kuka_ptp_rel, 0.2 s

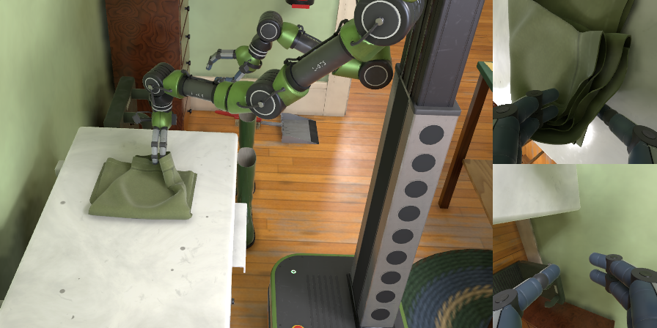R joints 8 -23 136 1 -92 -3, 463 -265 1033, 88 -7 -47, 47 -4 88, 35, tips 0 -27 145, 12 26 146, -12 25 146. L joints -28 36 50 3 -85 117, 607 20 897, 1 59 -81, -1 -81 -59, 40, tips 0 30 146, 12 -28 147, -12 -28 147. Torso joints 717. Base. Camera 393 1362 1929, -2 -79 -61, -100 0 4

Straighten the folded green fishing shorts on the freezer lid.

L: PTP_REL {A1 -0.51, A2 -0.48, A3 0.71, A4 -0.02, A5 -0.20, A6 0.53}
L: GRIP(40.2)
